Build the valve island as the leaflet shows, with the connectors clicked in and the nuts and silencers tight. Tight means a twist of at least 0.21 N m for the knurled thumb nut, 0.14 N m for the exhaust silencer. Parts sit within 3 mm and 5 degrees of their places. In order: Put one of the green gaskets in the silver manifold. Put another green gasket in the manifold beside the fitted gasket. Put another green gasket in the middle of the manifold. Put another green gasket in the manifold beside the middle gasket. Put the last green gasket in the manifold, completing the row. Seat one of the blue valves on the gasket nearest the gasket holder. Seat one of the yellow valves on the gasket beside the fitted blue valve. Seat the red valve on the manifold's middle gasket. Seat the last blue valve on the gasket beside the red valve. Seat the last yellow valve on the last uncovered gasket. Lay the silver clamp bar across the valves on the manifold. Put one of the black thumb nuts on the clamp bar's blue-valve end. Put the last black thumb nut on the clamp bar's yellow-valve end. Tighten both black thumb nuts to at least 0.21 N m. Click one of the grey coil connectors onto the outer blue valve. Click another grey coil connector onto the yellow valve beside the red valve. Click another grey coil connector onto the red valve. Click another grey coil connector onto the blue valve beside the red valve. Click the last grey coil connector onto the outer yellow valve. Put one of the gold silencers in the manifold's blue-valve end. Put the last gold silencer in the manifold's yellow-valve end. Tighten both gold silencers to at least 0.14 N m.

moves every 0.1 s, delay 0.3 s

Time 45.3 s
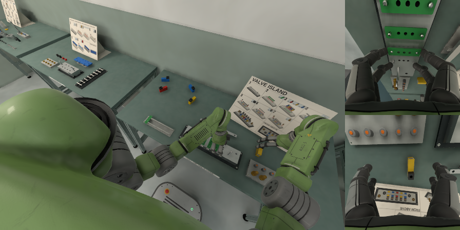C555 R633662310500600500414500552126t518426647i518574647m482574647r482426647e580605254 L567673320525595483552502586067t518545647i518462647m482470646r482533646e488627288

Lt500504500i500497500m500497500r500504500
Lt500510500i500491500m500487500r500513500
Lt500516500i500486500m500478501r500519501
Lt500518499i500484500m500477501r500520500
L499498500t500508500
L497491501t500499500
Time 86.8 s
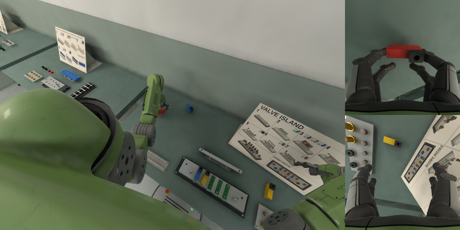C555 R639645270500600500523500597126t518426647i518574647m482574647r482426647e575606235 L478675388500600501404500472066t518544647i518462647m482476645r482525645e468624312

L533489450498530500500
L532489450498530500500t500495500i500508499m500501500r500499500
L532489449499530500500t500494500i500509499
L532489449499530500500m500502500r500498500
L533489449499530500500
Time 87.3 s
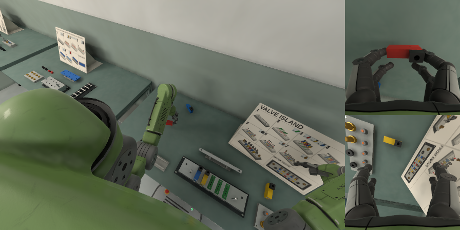C555 R639645271500600500523500597126t518426647i518574647m482574647r482426647e575606235 L494670363500600501403499524066t518544647i518462647m482471646r482530646e470626292

L532489449499530500500t500495500i500508499m500499500r500500499
L532489449498530500500t500496500i500507499r500502500
L532489450498530500500i500506499m500498500
L532488450499531499500
L531488449499530499500t500494500i500509499m500501500r500499500
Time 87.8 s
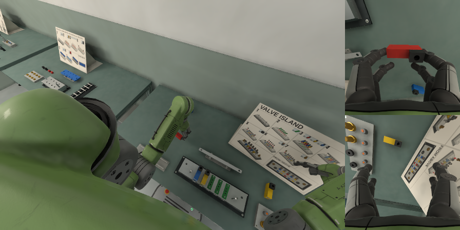C555 R639645271500600500523500597126t518426647i518574647m482574647r482426647e575606235 L511664337499600501429498570066t518544647i518462647m482473646r482529646e467623277

L532490448498530500500t500492499i500511498m500504499r500496499
L532493449498530500500i500512498r500495499
L532496449499530500500i500511498r500497499
L532498449499530499500t500494500i500509499m500499500r500501500
L532499450499530499500t500495500i500508499m500497501r500503501
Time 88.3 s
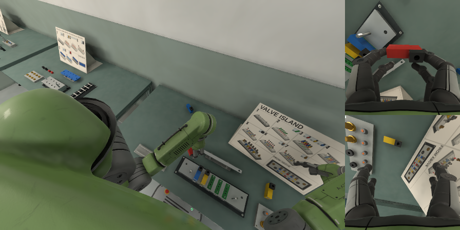C555 R639645271500600500523500597126t518426647i518574647m482574647r482426647e575606235 L528658311499600501475499597066t518544647i518462647m482472646r482529646e465619273

L531500450499530499500t500496500i500507499r500504501
L528501453499528500500i500506500m500497501
L524503460499524500500t500496500r500503500
Re500501500 L517512472499517499500e511497497
L509527484499509499500t500495500i500508499m500501500r500499500
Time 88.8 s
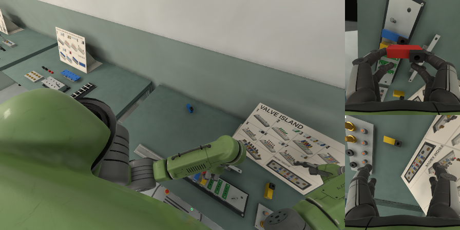C555 R639645271500600500523500597126t518426647i518574647m482574647r482426647e575606235 L545657286499600501528499596066t518544647i518462647m482472646r482529646e472617273

L503528492499504499500t500494499i500510498m500503499r500497499
L500516497t500493499i500511498m500504499r500495499
Lm500502499r500497499
L499500500t500494500i500508499m500499500r500500501
Lt500495500i500507499r500502501
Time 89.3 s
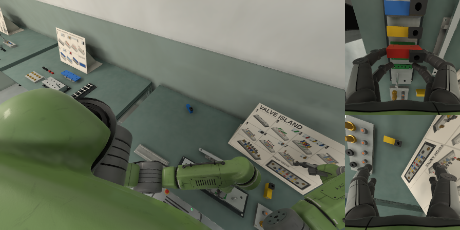C555 R639646271500600500523500597126t518426647i518574647m482574647r482426647e575607236 L552667273498600500552501586066t518544647i518462647m482472646r482530646e478620272

Li500506499m500497501r500503501
Lt500496500
L498500501i500505499m500498500r500502500
Lm500498500r500502500
L498500500t500495500i500507499m500499500r500501500
Lt500493500i500510499m500503499r500497499
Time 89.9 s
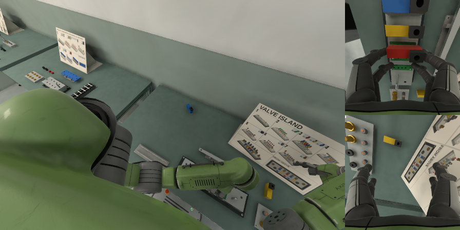C555 R639646271500600500523500597126t518426647i518574647m482574647r482426647e575607235 L553668273499600500552500585066t518544646i518462647m482471646r482530646e477620272

Lt500492500i500512499m500506499r500494499
hold
L498499498t500493500i500511499m500502500r500498500
L497499497t500494500i500509499m500498501r500502501
L497502498t500495500i500508499m500496501r500503501
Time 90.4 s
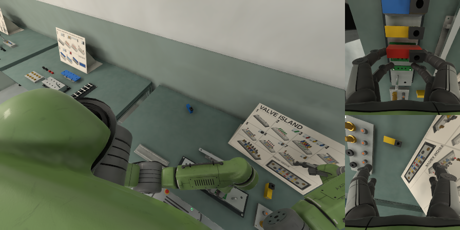C555 R639646271500600500523500597126t518426647i518574647m482574647r482426647e575607235 L552668273499600500552500585066t518544647i518462647m482474645r482528646e477621272

L498505499i500507499r500504500
L498506500t500496499i500506499m500497500r500503500
L499506500r500503500
L499507500i500507499m500499500r500501500
L499507499t500494500i500509499m500501500r500498500
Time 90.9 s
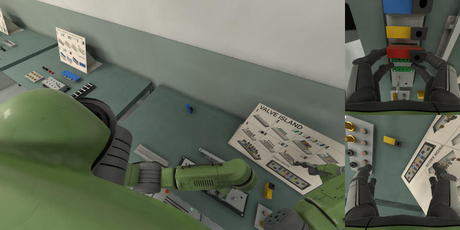C555 R639646271500600500523500597126t518426647i518574647m482574647r482426647e575607235 L552670272499600500552500585066t518544647i518462647m482472646r482529646e477621272

Lt500493500m500503500r500497500
Li500510499
Lt500494500i500509499m500501500r500499500
Lt500495500i500507499m500499500r500501500
Lt500496500i500505500
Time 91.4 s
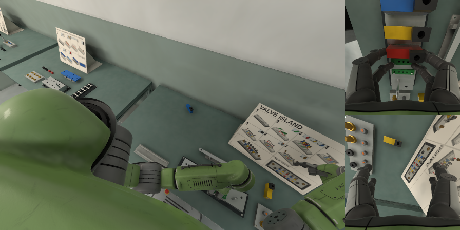C555 R639646271500600500523500597126t518426647i518574647m482574647r482426647e575607235 L552672272499600500552500585066t518544646i518462647m482472646r482529646e476623272

Lt500499500i500502500m500499500r500501500
L499498500t500501500i500499500
Lt500501500i500499500r500501500
Lt500502500i500498500m500498500r500502500
Lt500502500i500498500m500497500r500503500
Lt500505500i500495500m500492500r500508500
Lt500510500i500490500m500482500r500518500
Lt500514500i500485500m500475501r500523501
L498499500t500514500i500484500m500476500r500522500
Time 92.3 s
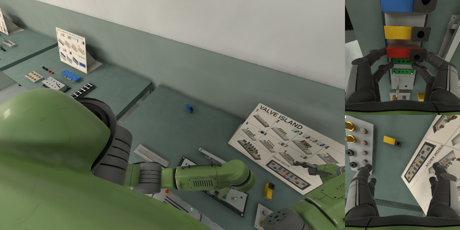C555 R639646271500600500523500597126t518426647i518574647m482574647r482426647e575607235 L552672272499600500552500585071t518547647i518460647m482471646r482531646e476622272

Lt500508500
Lt500501500
L499497500t500497500
L499486501t500496500
L498474504500499499500
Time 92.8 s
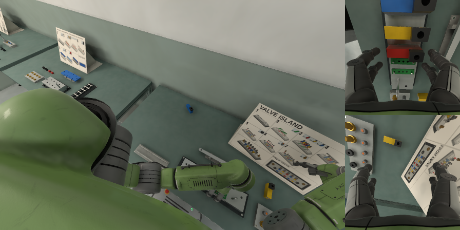C555 R639646271500600500523500597126t518426647i518574647m482574647r482426647e575607235 L552672273499600500552500585107t518564647i518442647m482442647r482558647e476622272

L495471514500497499500
L492477527500494499500
L490487542501491499500
L488494554501488498500
L486498560501487498500
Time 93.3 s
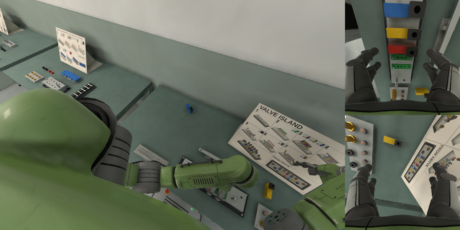C555 R639646271500600500523500597126t518426647i518574647m482574647r482426647e575607236 L551664275500600500550500586104t518560647i518440647m482440646r482560646e476619272

L485499562501486498500
L486500562501486498500
L486502562502487498500
L486504562502487497500
L486506562501487497500
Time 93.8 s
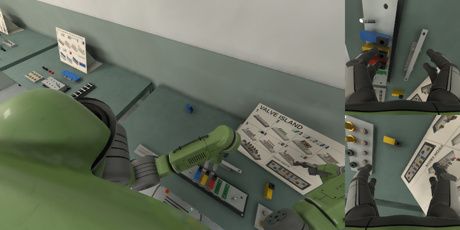C555 R639646271500600500523500597126t518426647i518574647m482574647r482426647e575607235 L546660302504600500531498595104t518560647i518440647m482440646r482560646e474618276

L486507562501486497500
L486508562501486497500
L486508562501486497500
L486507562501486497500
L486507562501487497500
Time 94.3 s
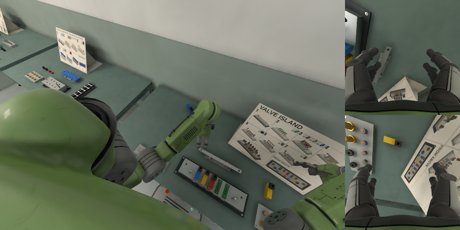C555 R639646271500600500523500597126t518426647i518574647m482574647r482426647e575607235 L539662334508600502508497600104t518560647i518440647m482440646r482560646e478620284

L486507562501487497500
L486507562501486497500
L487507562501486497500
L487507558501487497500
L489507551501489497500
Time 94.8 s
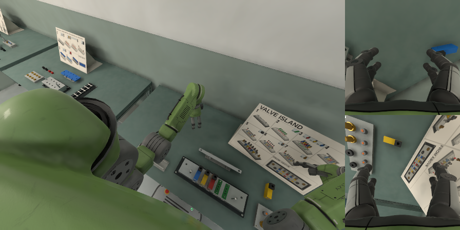C555 R639646271500600500523500597126t518426647i518574647m482574647r482426647e575607235 L532667367512599504484498599104t518560647i518440647m482440646r482560646e483619301

L492507538501492497500
L495506523501495498500
L497503510501497499500
hold
hold
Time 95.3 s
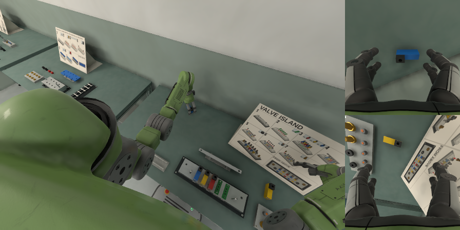C555 R639646270500600500523500597126t518426647i518574647m482574647r482426647e575607234 L527671394516599505464501593104t518560647i518440647m482440646r482560646e485613320

hold
hold
hold
L501515499t500495500i500504500m500506500r500494500
L503528498500499500500t500489500i500510500m500512500r500488500
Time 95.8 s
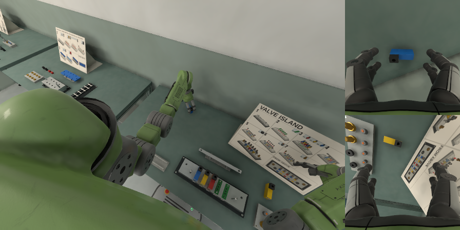C555 R639646270500600500523500597126t518426647i518574647m482574647r482426647e575607235 L526672397516598506461500592104t518560647i518440647m482440646r482560646e485613322

L502528497t500489500i500511500m500513500r500487500
L500516499501499500500t500492500i500511500m500512500r500488500
L499507499t500496500i500511500m500510500r500495500
R499499499 Lt500496500i500509500m500505500r500495500
L499500499t500494500i500504500m500504500r500495500
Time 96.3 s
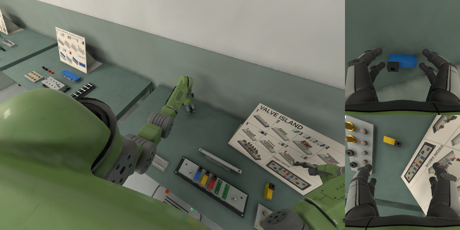C555 R639646270500600500523500597126t518426647i518574647m482574647r482426647e575607235 L527681397516599506461501592084t518549647i518450647m482452646r482548646e485615322

Lt500503500r500498500
Lt501500500i500507499m500509500r500492500
Lt500494499i500516497m500518497r500483498
Lt500485498i500524495m500526495r500475495
Lm500526495r500475495
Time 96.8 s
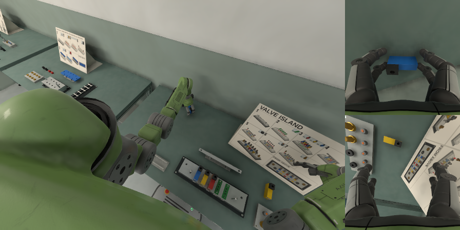C555 R639646271500600500523500597126t518426647i518574647m482574647r482426647e575607235 L527682397516598507460500592071t518546647i518459647m482459646r482543646e485615322

L499498499t500501500i500487502m500500501r500498500
L500493497500499500500i500481504
L502487494499496500500t500506501m500501500
L508484484498487501500
L515484472497478501500m500503499r500497500
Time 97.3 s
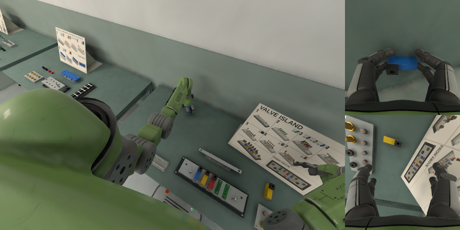C555 R639646270500600500523500597126t518426647i518574647m482574647r482426647e575607235 L527682397516598507460500592048t518536646i518472645m482459647r482541646e485615322

L522485459496468502500m500504500
L526484451496460503500m500504500r500496501
L529484446496456503500m500505500
L530484445497455503500r500495500
L529485446498455503500m500505499r500494499
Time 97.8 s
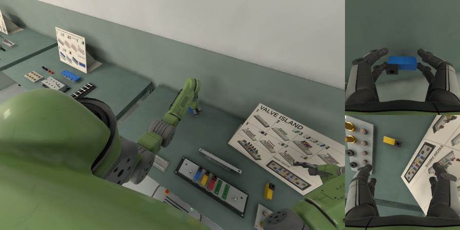C555 R639646270500600500523500597126t518426647i518574647m482574647r482426647e575607235 L534675384511599508430502571062t518539646i518461647m482458647r482542647e487618314

L529485446498455502500
L529485446499455502500m500506499r500494499
L529485446501455502500r500494499
L529484445502455502500
L529484446502456502500m500507499r500493499
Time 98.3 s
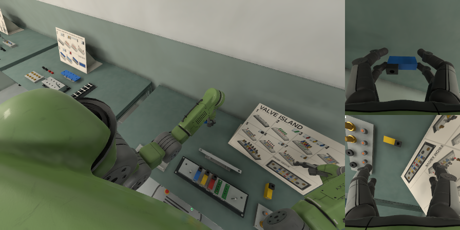C555 R639646271500600500523500597126t518426647i518574647m482574647r482426647e575607235 L549667356500600509400500499062t518539646i518461647m482458647r482541647e493621300

L527484448503458502500
L524485454504463502500m500508499
L518485466503472501500m500508500
L511485479502483500500r500492500
L503490490500492500500m500508500
